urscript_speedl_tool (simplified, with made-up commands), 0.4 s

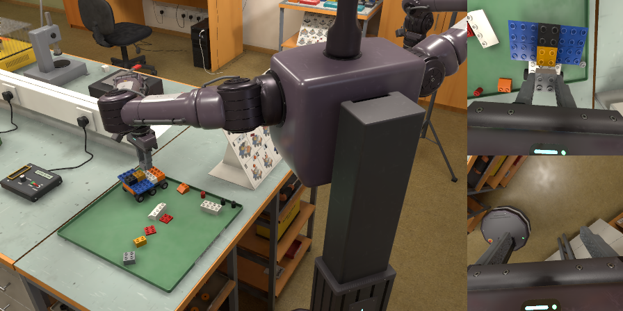R 561 668 1367, 0 100 0, 95 0 32, 110. L -317 861 1206, 0 100 1, -68 -1 73, 30. Base. Camera 970, -2 57 82, 100 3 0

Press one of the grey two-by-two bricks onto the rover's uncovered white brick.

right: speedl(in_tool([0.000, 0.000, 0.000, 0.00, 0.00, 0.00]), a=5)
right: rq_move(0)
left: speedl(in_tool([-0.002, -0.002, 0.010, 0.00, 0.00, 0.00]), a=5)
left: rq_move(254)
set_base([0.000, 0.000, 0.000])
